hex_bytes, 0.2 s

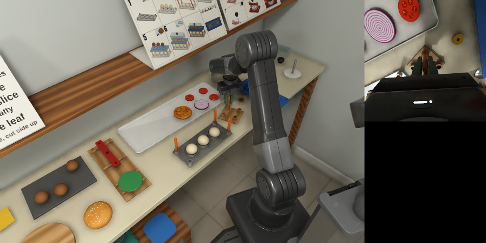R 186 876 1020, 1 100 0, 95 0 32, 15. Base. Camera 935, -4 70 71, 100 5 0

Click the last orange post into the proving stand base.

800800800800800800FFF800800800
